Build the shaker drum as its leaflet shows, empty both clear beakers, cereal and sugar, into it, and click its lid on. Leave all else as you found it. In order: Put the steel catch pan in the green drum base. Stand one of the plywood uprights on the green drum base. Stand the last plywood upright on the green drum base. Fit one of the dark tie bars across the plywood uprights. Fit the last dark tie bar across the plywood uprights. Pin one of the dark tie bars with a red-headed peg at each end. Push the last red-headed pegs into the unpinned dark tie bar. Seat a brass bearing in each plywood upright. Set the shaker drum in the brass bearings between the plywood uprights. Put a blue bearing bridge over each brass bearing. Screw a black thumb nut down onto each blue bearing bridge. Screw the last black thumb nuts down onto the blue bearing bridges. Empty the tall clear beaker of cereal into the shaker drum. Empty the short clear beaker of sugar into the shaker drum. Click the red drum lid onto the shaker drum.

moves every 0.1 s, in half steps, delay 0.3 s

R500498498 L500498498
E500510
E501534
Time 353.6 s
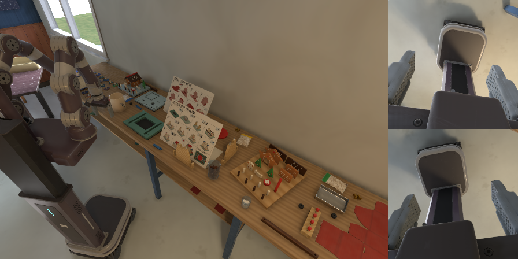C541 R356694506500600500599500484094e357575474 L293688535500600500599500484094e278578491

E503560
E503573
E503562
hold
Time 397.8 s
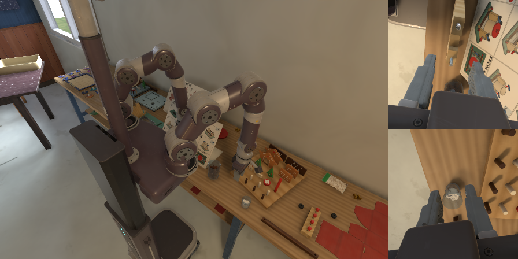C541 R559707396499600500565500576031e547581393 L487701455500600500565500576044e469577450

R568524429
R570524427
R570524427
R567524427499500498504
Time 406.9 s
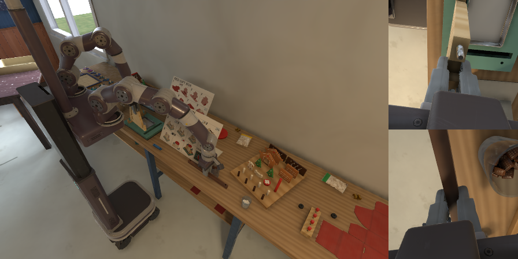C541 R518717411500600501565500576015e469613425 L403702526500600501574500568015e380579520

L525500505500562500500
L525502505500564500500
L525502505500564500500
L527500503500564500500
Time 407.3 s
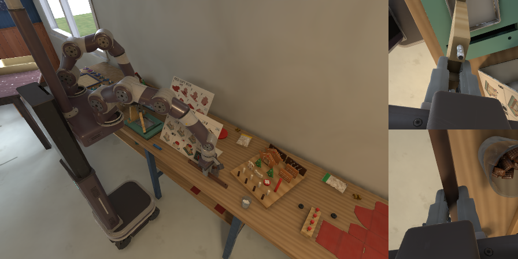C541 R518717411500600501565500576015e469613425 L409703527500600500596500528015e383581521

L527500503499564498500
L525502505499564498500
L524508506500558500500
L520514504502550499500
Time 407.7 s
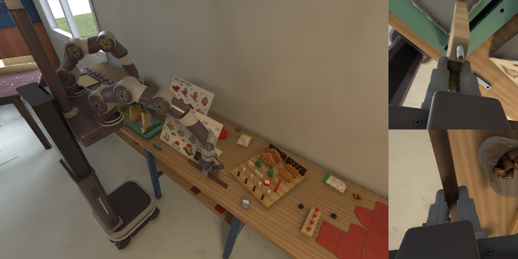C541 R518717411500600501565500576015e469613425 L416704528499600500598501480015e386584521

L511522501500532497500
L503526500499512498500
L498516501500502500500
hold
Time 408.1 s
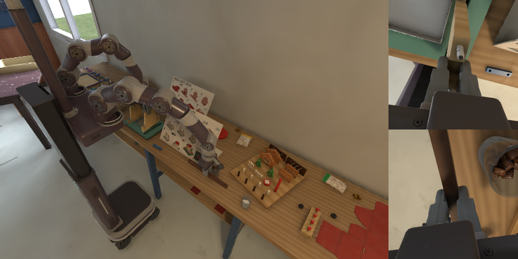C541 R518717411500600501565500576015e469613425 L422707529500600500578500438015e389589521

L497498500
hold
L497498500500502500500
L500502503
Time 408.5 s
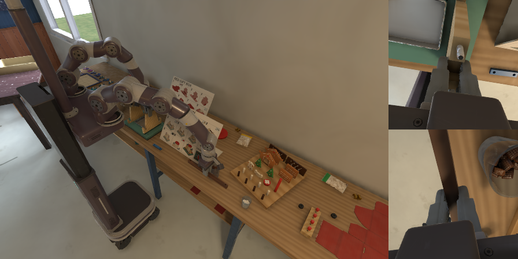C541 R518717411500600501565500576015e469613425 L422710529500600500576500435015e390591522

L501506504500502500500
L500506503
L497506500
L497508500
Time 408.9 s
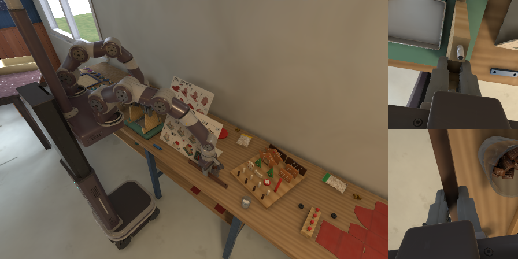C541 R518717411500600501565500576015e469613425 L423711529500600500576500435015e391592522

L497508500
L497504500
hold
hold
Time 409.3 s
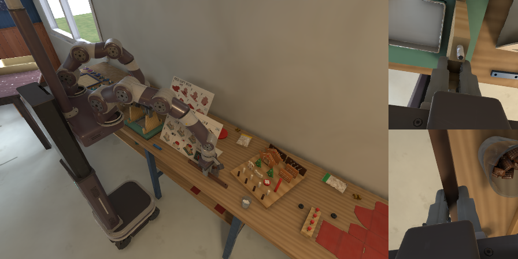C541 R518717411500600501565500576015e469613425 L423713530500600500575500434015e391594522

L497504500
L497508500
L497510500
L497512500
